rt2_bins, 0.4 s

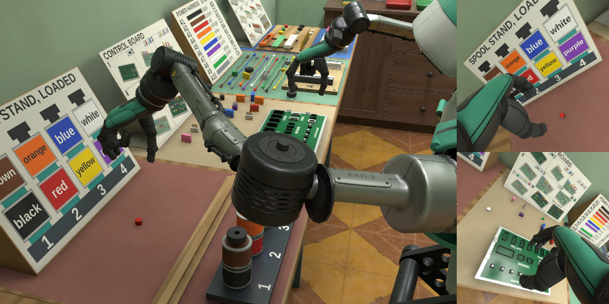R 492 -302 973, 0 0 -100, 100 0 0, 61, tips 15 9 124, 23 85 125, 6 84 125, -10 40 66, -21 39 60. L 681 214 975, 0 1 -100, -98 -21 0, 62, tips 15 -8 125, 24 -85 126, 6 -85 126, -10 -40 66, -21 -39 60. Base. Camera 121 892 1436, 40 -79 -47, -89 -45 0

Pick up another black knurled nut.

0 128 128 128 128 128 128 94 128 128 128 128 128 128 128 128 128 128 128 128 128 128 128 128 128 128 128 128 128 90 128 128 128 128 128 128 128 128 128 128 128 128 128 128 128 137 99 128
